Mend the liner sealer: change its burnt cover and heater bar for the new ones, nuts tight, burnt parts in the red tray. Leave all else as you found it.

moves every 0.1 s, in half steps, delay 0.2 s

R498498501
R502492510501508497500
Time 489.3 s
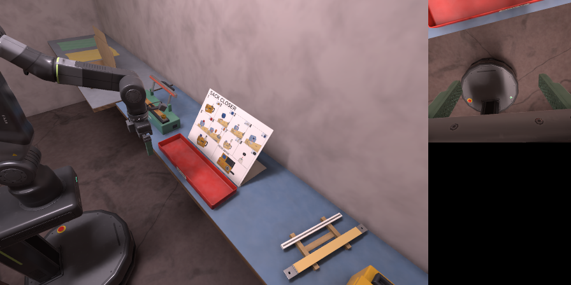C543 R439645398500600500552500414110e357546384

R508482525505518491500
R513468547507532486500
R520456566508546481500
R524450575507552477500
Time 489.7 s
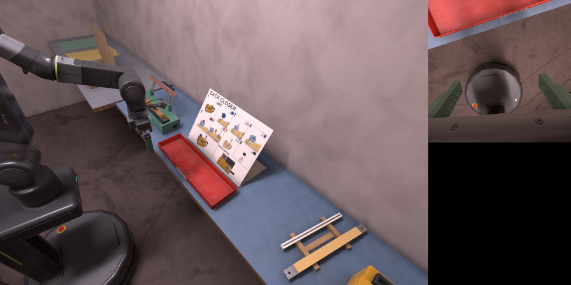C543 R441643402504600502543500410110e356546384

R526446574505554473500
R526446574502556472500
R526446574501556473500
R525446572499556474500
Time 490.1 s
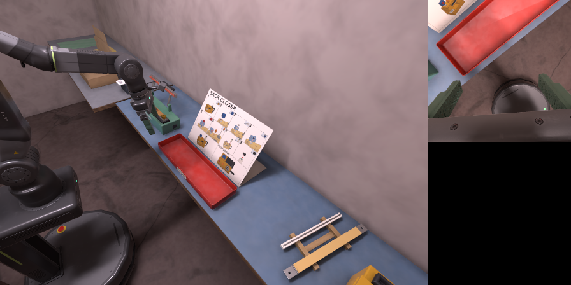C543 R446632418523597500505499400110e352545386

R524448569497554475500
R518456556494546478500
R512468539495534485500
R508482521498520490500
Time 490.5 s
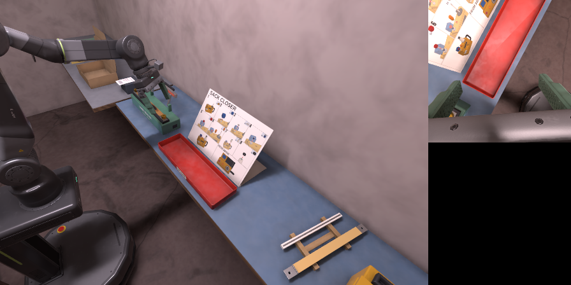C543 R452620434538591485465499406110e353547393

R503492505
hold
hold
hold
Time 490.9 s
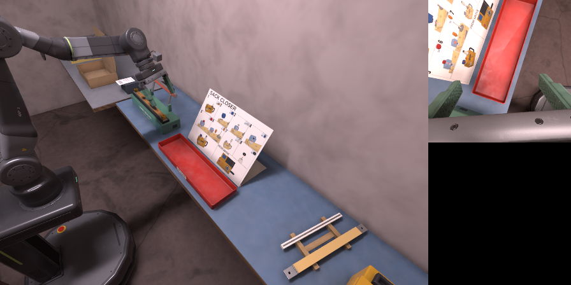C543 R454617438541588478453500412110e356549399

hold
hold
R496498497
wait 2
R499498498
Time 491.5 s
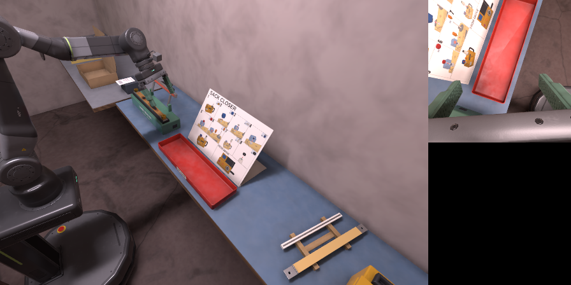C543 R453617438541589478453500412110e356548398

hold
R499498498501504502460
R496500497503514507460
R495502498509526514460
R493502499513538518460
R489500501519548522464
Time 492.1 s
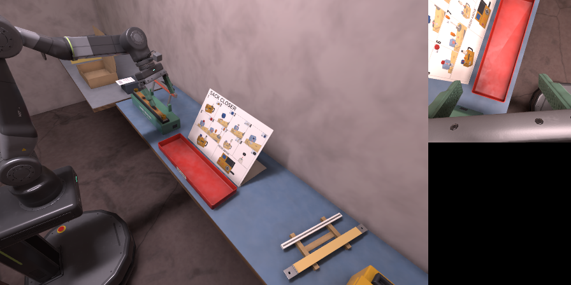C543 R453617438538590478449500414100e357549399

R489500501524552522500
R491500500525552521500
R492500502526552518500
R493500503525548515500
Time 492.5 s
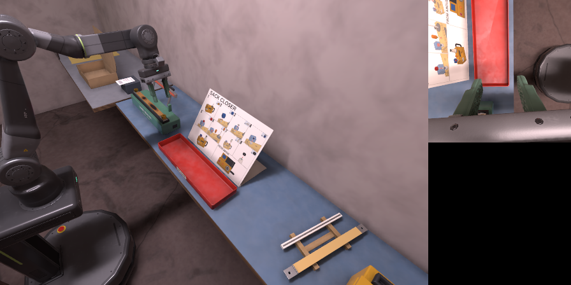C543 R452618438516597481423501436042e363552402

R494500505520538510500
R495498504516526506500
R498496501508514503500
R499498498
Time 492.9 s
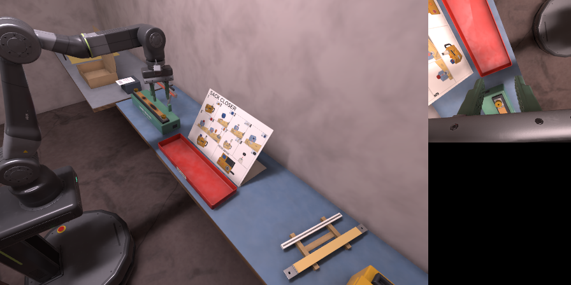C543 R450618439501600496406500466042e367552400

hold
hold
B501500500
B510500500
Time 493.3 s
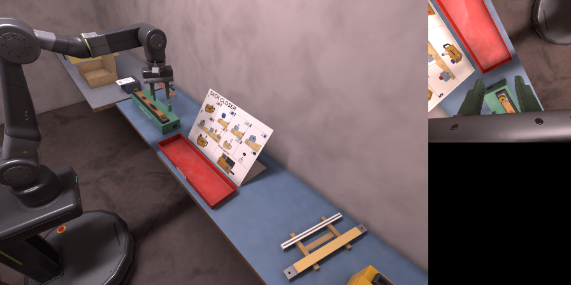C543 R450618439499600500404499472042e367552400

B526501500
B541501500
R504504505500500500500 B550502500
B552502500
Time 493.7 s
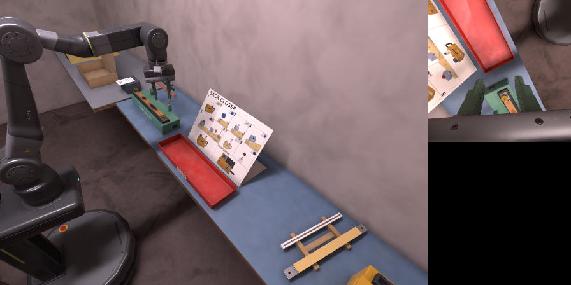C543 R453617441500600500404500472042e371552402

B546501500
B535501500
B519501500
hold
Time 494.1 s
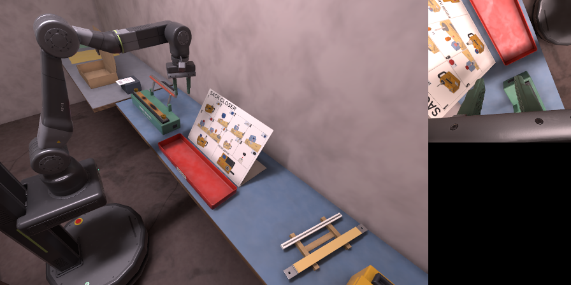C543 R473618454500600500404500472042e389552414

hold
R499498498
hold
hold
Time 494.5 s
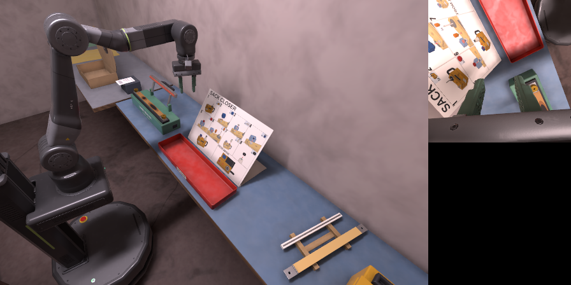C543 R476617456500600500404500472042e392552416

hold
hold
R483512510
R466528523
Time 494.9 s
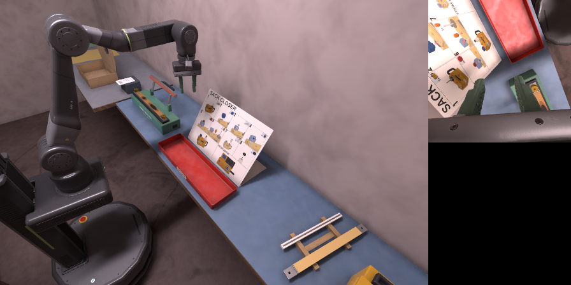C543 R476618456500600500404500472042e393552417

R449542533
R437552541
R431558546
R430560549
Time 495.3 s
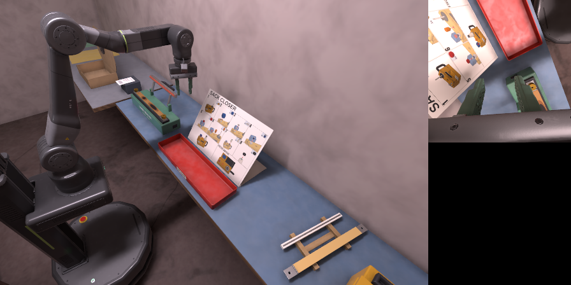C543 R470624461500600500404500472042e390551417

R430560549
R431560546
R433560545
R435556544
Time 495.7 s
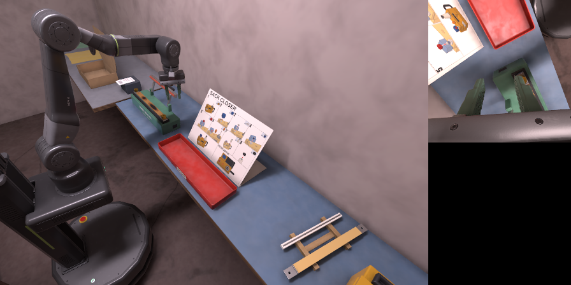C543 R456637472500600500404500472042e384550420

R447544534
R464530522
R483514510
hold
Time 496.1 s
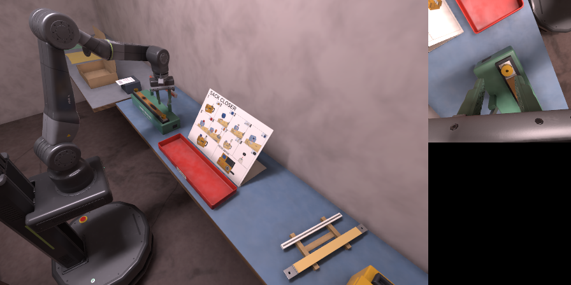C543 R442649481500600499404500472042e381551424

R499498498
hold
R499502498
R496514500
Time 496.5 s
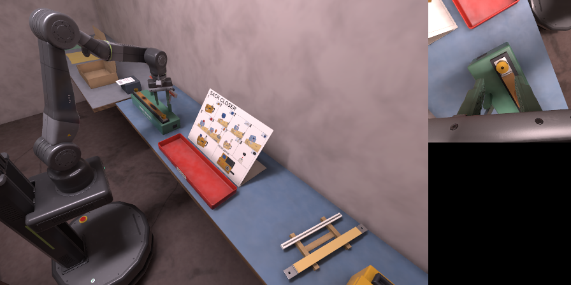C543 R440651483500600500404500472042e380551425

R494532501
R492554502
R492568502
R494570501
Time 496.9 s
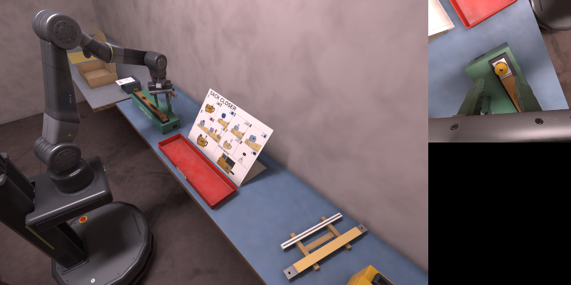C543 R439656483500600500404500472042e381552427

R497560499
R499544498
R498528496
R498512496
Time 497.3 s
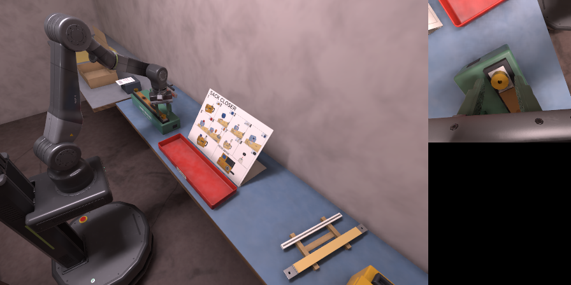C543 R438671484500600500404500472042e385555433

hold
hold
R499498498502498499460
R499498498502498499460
R499498498500500500460
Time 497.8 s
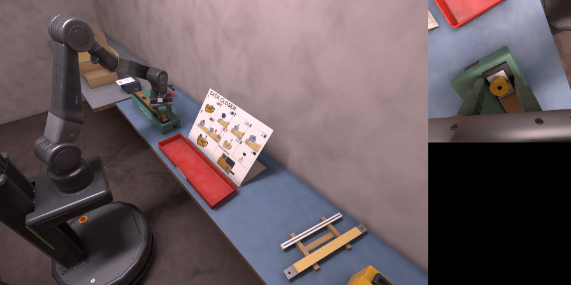C543 R438674483500600500404500472042e386556434

hold
hold
R497498499500500500472
hold
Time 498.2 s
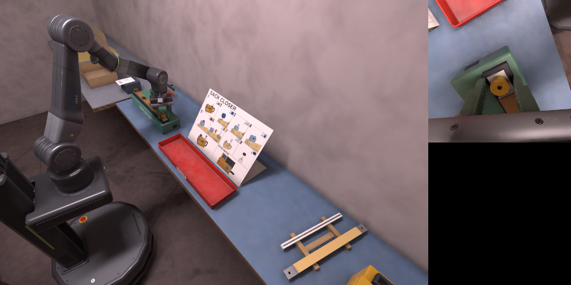C543 R438674483500600500404500471027e386556434

hold
R499498498500476500500
R499498498500434500500
R499498498500404500500
R497498499500396500500
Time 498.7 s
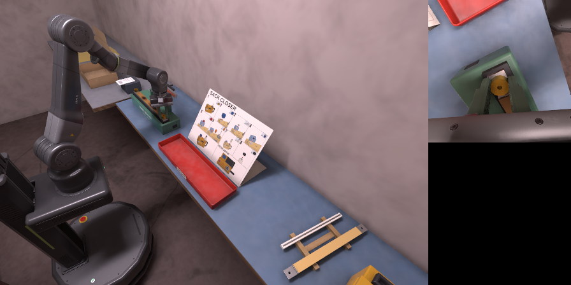C543 R438674483500600500406500465024e386556434

R497498499500394500500
R496496497500394500500
R496496497500394500500
R496496497500394500500
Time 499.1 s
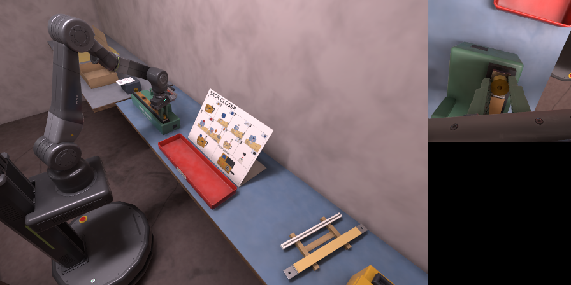C543 R439673484500600500456500410024e386556434

R496496497500394500500
R496496495500394500500
R496496495500394500500
R497496495500394500500
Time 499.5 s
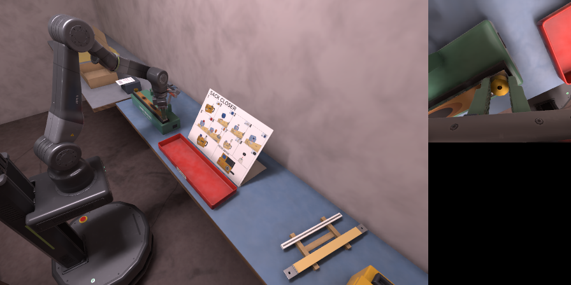C543 R439673484500600500534500406024e386556434

R497496495500394500500
R497496495500394500500
R497496495500394500500
R497496495498394501500
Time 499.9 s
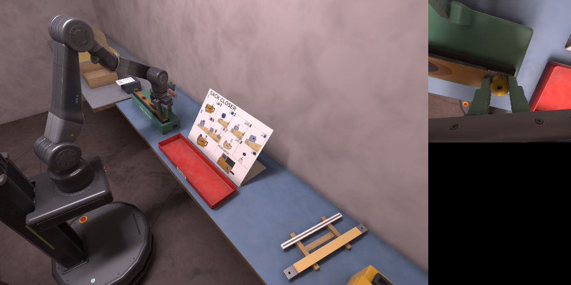C543 R438673484500600500591500458024e386556434

R499494494498394501500
R499494494500394500500
R499494494500394500500
R499494494499394498500
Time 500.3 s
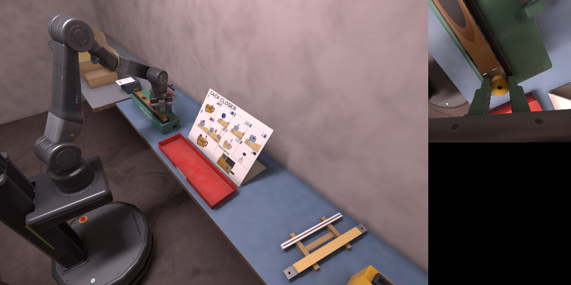C543 R438673484500600500593500536024e386556434

R499494494499394498500
R502494495500394500500
R502494495500394500500
R502494495499394498500
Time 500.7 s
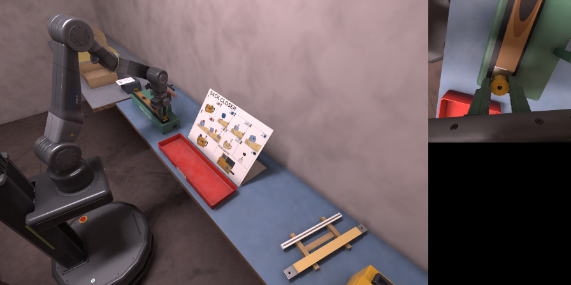C543 R438673484500600500539500592024e386556434

R502494495499394498500
R501494497500394500500
R501494497500418500500
R501494497500460500500
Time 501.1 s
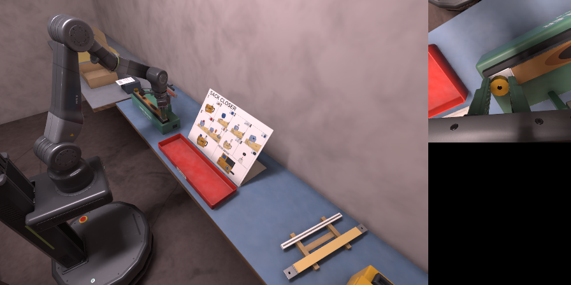C543 R438673484500600500461500592024e386556434

hold
hold
R501494497502500499510
hold
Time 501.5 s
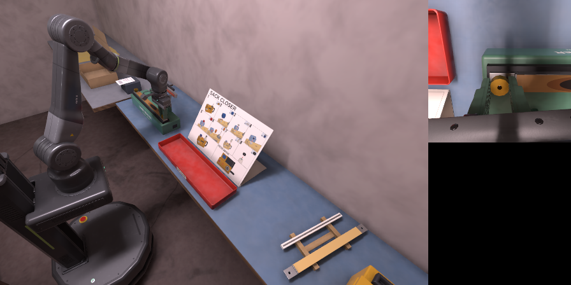C543 R438673483500600500430500571024e386556434

hold
hold
hold
hold
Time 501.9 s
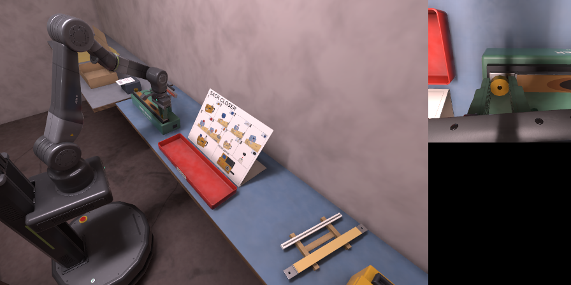C543 R438673484500600500430500571032e385556434

R499500498500508500500
R499498498500548500500
R499498498500588500500
R499498498500606500500
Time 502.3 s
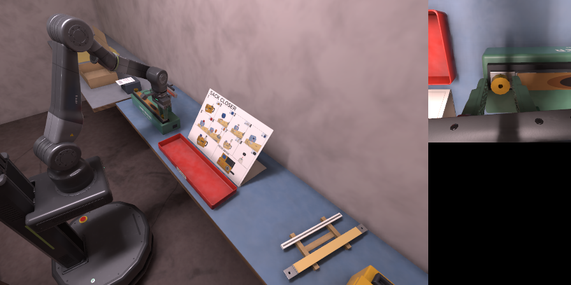C543 R438673483500600500435500576034e385556434

R497500499500610500500
R497500499500612500500
R498498496500610500500
R498498496500610500500
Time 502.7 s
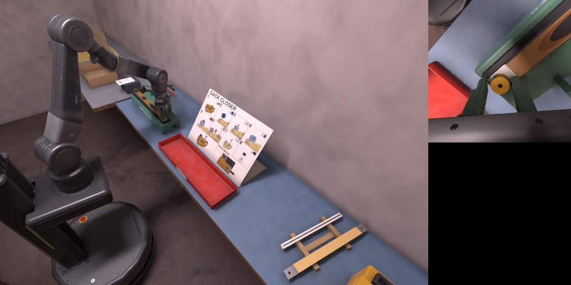C543 R438673484500600500508500600034e385556434

R499498498500610500500
R499500498500610500500
R499500498500612500500
R499498498500612500500
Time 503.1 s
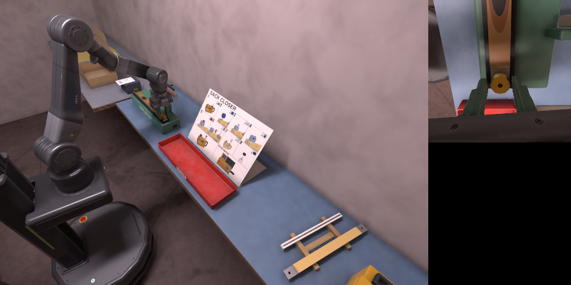C543 R438673484500600500579500561034e385556434

R499498498500610500500
R499498498500610500500
R499500498500610500500
R499500498500610500500
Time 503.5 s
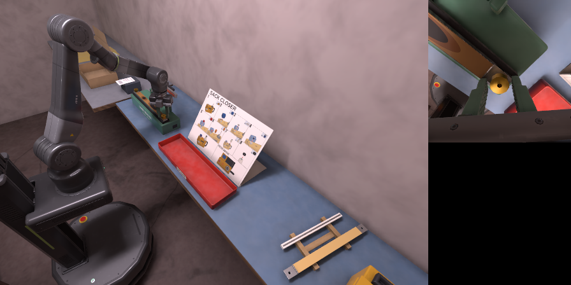C543 R438673483500600500598500482034e386556434

R499498498500612500500
R499498498500612500500
R499498498502610499500
R499498498502610499500
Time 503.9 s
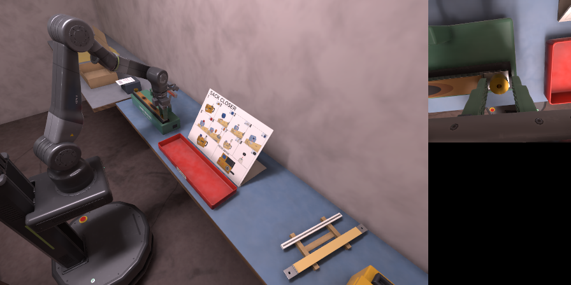C543 R438673484500600500552500415034e386556434

R496498497500610500500
R497500499500610500500
R499500498500610500500
R499498498500612500500
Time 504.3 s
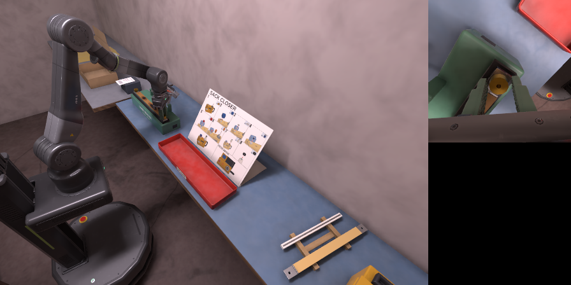C543 R438673484500600500472500404034e385556434

R499498498500612500500
R499498498502610499500
R499500498502610499500
R499500498500610500500
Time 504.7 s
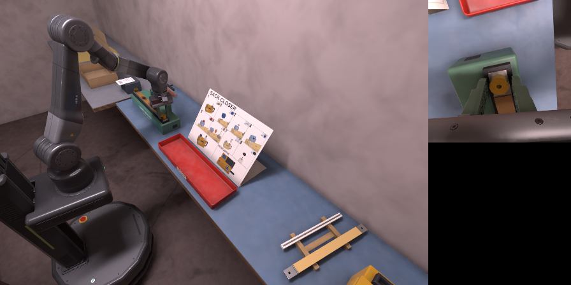C543 R438673484500600500410500457034e386556434

R499498498500602500500
R499498498500564500500
R499500498500524500500
hold
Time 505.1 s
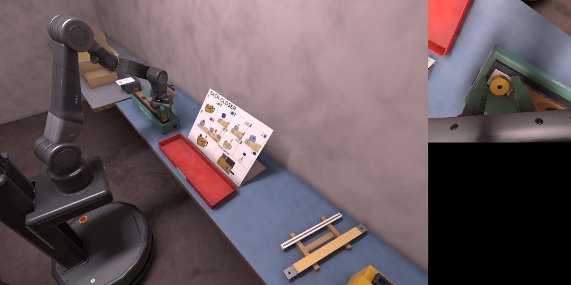C543 R438673484500600500405500531034e386556434

R499498498500500500466
hold
hold
hold
hold
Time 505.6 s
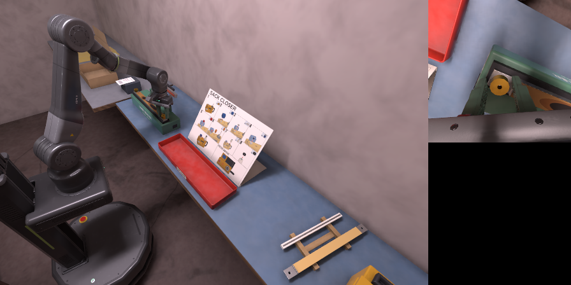C543 R438673484500600500407500536034e386556434

hold
R499498498500492500500
R499498498500454500500
R499498498502412499500
R499498498502392499500
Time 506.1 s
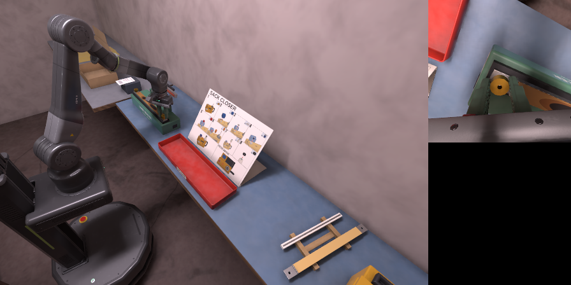C543 R438673484500600500406500534026e386556434

R499498498500390500500
R497498499500390500500
R496498497500388500500
R496496497500388500500
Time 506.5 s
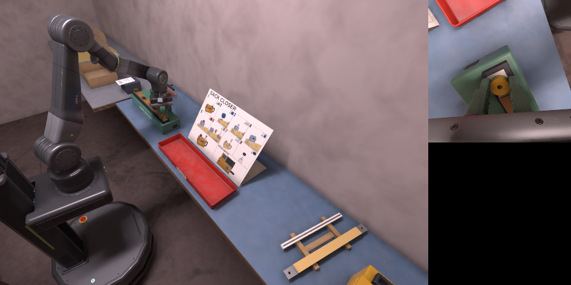C543 R438673484500600500408500462026e386556434

R496496497500390500500
R496496497500390500500
R496496497500390500500
R496496497500388500500
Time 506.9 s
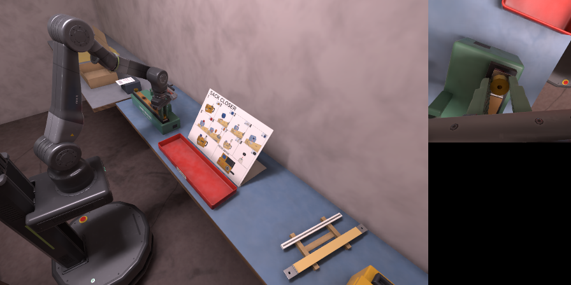C543 R438673484500600500467500406026e386556434

R496496497500388500500
R496496497500390500500
R496496497500390500500
R496496495500390500500
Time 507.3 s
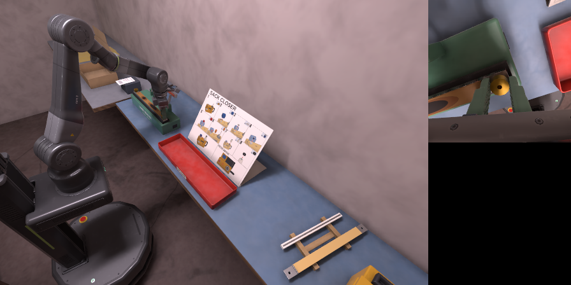C543 R438673484500600500548500412026e386556434

R497496495500388500500
R497496495500388500500
R497496495498390501500
R497494495498390501500
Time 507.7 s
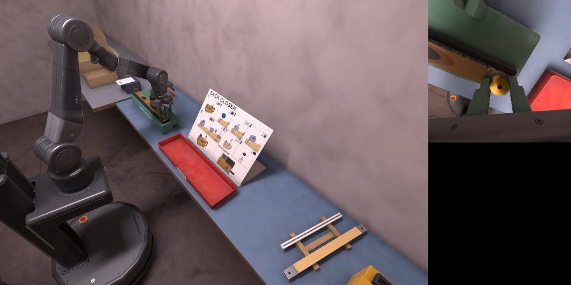C543 R438673484500600500597500476026e385556434

R497494495500390500500
R498494496500390500500
R498494496500388500500
R498494496500388500500
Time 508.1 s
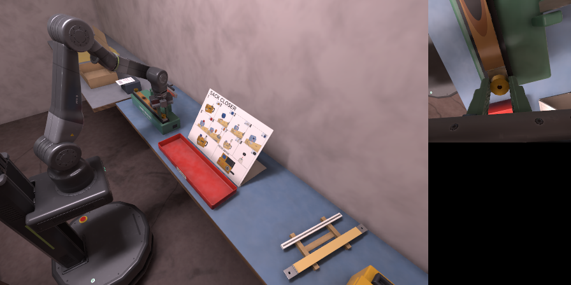C543 R438673484500600500583500556026e385556434

R498494496500390500500
R498494496500390500500
R498494496500388500500
R498494496500388500500
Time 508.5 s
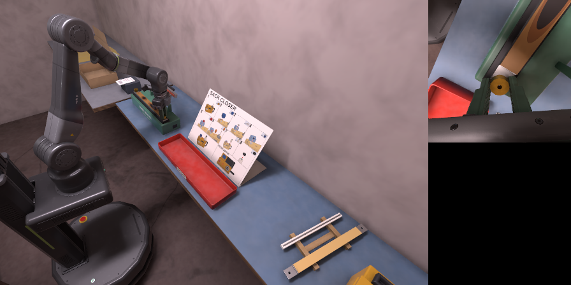C543 R438673484500600500514500599026e385556434

R498494496500398500500
R498494496500436500500
R498494496500476500500
hold
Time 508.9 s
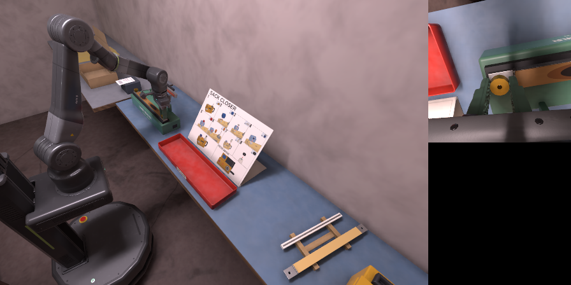C543 R438673484500600500438500578026e385556434

hold
R499494498500502500510
R499494498500502500508
hold
hold
